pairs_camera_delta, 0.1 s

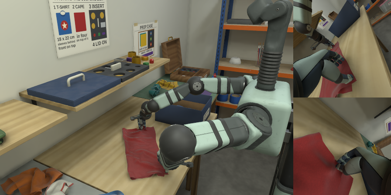R -32 179 1327, 0 92 40, -27 -38 88, 0, tips 13 34 103, 18 46 105, 4 45 105, -11 41 102. L 83 303 1014, -2 79 61, 12 61 -78, 48, tips 12 -9 104, 17 -70 105, 3 -70 106, -11 -70 102. Base. Camera 693, 0 -92 -39

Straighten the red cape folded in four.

R: position x=+1 y=-11 z=-4 rotation rx=+0.0 ry=+0.2 rz=+0.1 thumb thumb_x=+1 thumb_y=+11 thumb_z=-4 index index_x=-1 index_y=-8 index_z=-3 middle middle_x=+0 middle_y=-5 middle_z=-2 ring ring_x=+0 ring_y=+0 ring_z=+0 | L: position x=+0 y=+3 z=+1 rotation rx=+0.2 ry=+0.0 rz=+0.0 grip=+1 thumb thumb_x=-1 thumb_y=+1 thumb_z=+0 index index_x=+0 index_y=+0 index_z=+0 middle middle_x=+0 middle_y=+0 middle_z=+0 ring ring_x=+0 ring_y=+0 ring_z=+0 | base forward=+0 left=+0 turn_left=+0.0
